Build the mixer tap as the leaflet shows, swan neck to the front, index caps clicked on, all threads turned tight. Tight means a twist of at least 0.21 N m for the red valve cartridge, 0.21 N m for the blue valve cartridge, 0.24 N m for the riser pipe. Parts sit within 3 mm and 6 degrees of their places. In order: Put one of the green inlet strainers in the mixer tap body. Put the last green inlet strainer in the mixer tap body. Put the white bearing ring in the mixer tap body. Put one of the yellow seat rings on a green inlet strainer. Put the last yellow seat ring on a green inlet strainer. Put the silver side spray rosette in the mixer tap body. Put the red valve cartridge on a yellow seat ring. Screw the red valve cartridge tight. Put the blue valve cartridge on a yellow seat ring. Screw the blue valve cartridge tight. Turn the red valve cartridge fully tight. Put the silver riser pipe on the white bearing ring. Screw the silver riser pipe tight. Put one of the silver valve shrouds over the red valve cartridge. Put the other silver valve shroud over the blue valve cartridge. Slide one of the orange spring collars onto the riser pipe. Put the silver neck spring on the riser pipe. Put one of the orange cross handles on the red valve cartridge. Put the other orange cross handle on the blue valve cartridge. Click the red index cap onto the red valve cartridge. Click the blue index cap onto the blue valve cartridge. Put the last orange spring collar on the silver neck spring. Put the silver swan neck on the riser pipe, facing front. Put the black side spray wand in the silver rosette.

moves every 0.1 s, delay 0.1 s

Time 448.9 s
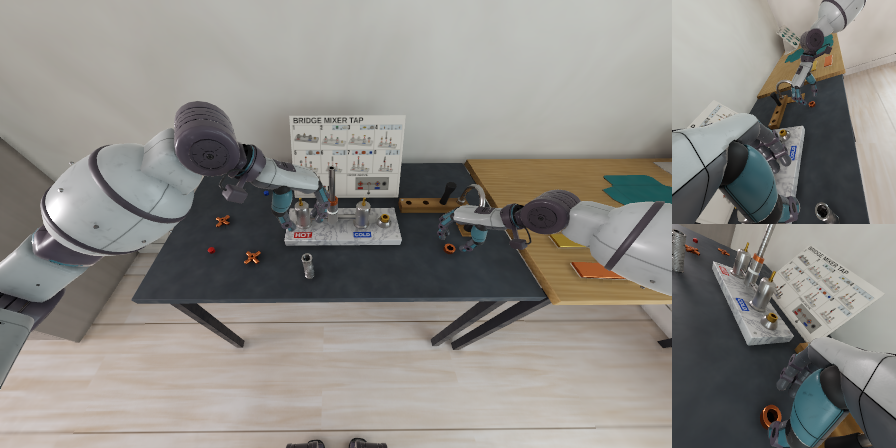C549 R596644357497600503435496576046t521525653i534591655m509591654e674556246 L485601335503600497415500448045t522474653i534409654m509409655e367591280 E500550

L498546489502508502500
L499545495
L500537499500501500500
L500525500
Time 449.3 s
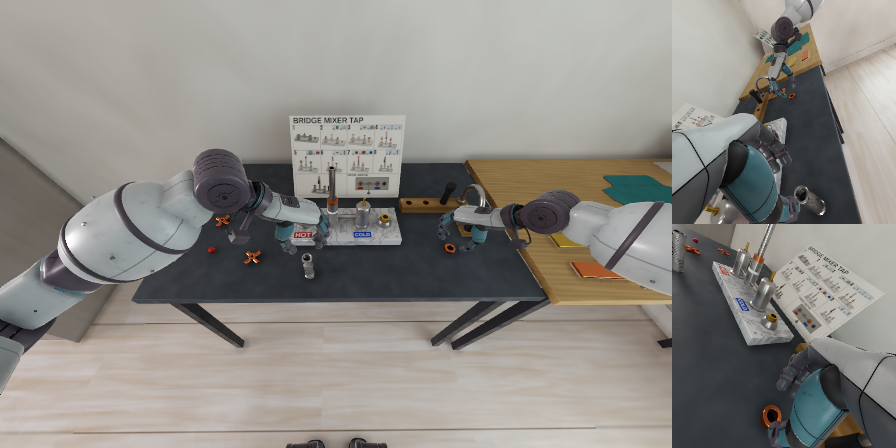C549 R596644357498600503435496576046t521525653i534591655m509591654e674556246 L484619331500600499410499457045t522474653i534409654m509409655e365596272 E500550

L500515500
L500507500
hold
hold
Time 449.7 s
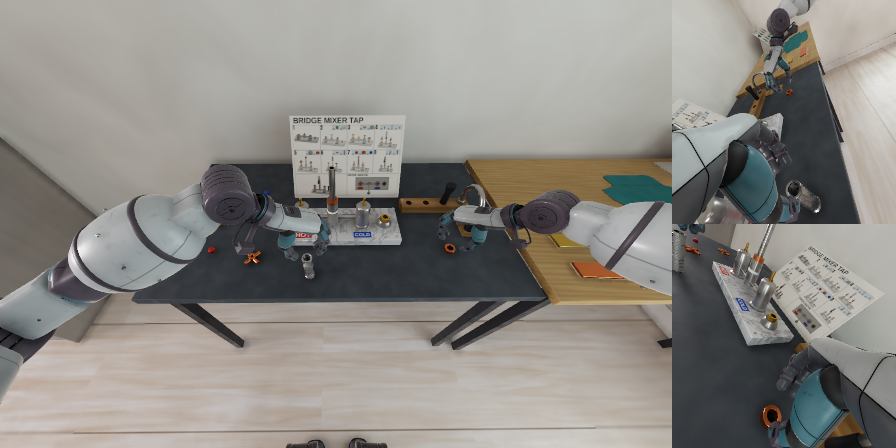C549 R596644357498600503435496576046t521525653i534591655m509591654e674556246 L484625331500600499410500457045t522474653i534409654m509409655e364599269 E500550

hold
L499504500
L499510500
L499519501
L500526501
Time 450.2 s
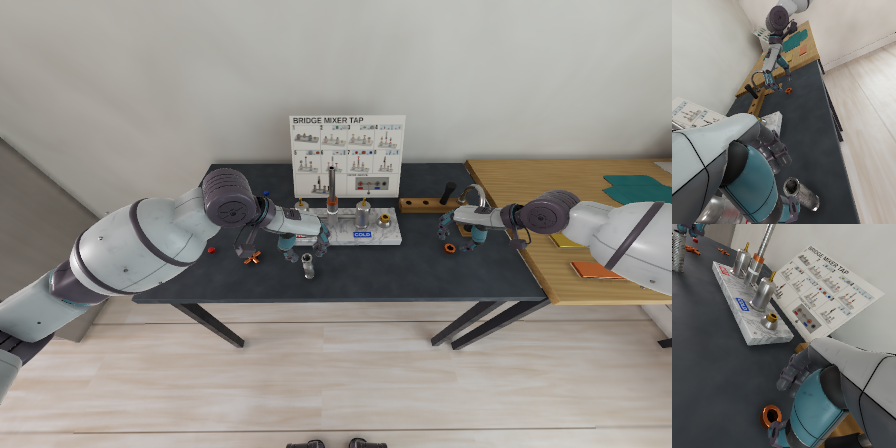C549 R596644357498600503435496576046t521525653i534591655m509591654e674556246 L484627331500600499410500457045t522474653i534409654m509409655e364600268 E500550

L500528500
L500526500
L500519500
L500513500
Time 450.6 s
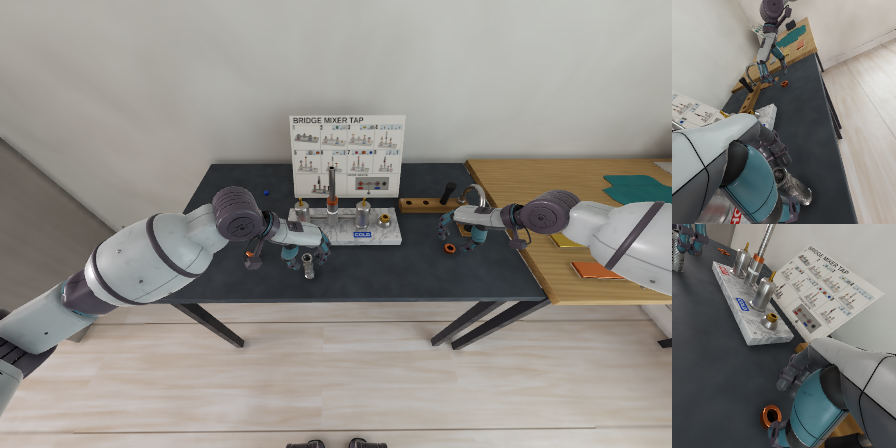C549 R596644357498600503435496576046t521525653i534591655m509591654e674556246 L484638331500600499410499457045t522474653i534409654m509409655e365603264 E500550

L500506500
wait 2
Lt500499500i500501500m500502499
Lt500496500i500504500m500506499
Lm500505500
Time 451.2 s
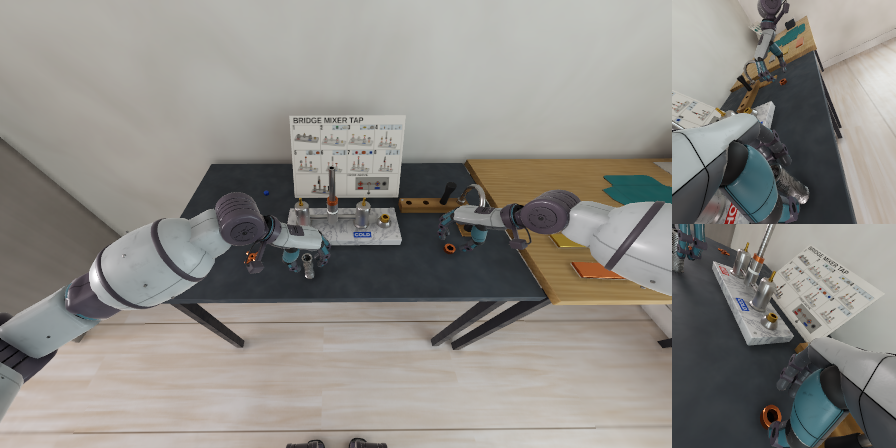C549 R596644357498600503435496576046t521525653i534591655m509591654e674556246 L484642331500600499410500457044t522474653i534410654m509410655e365604263 E500550

Lt500496500i500504500m500504500
Lt500497500i500504500m500504500
Lt500497500i500504500m500505500
Lt500497500i500504500m500505500
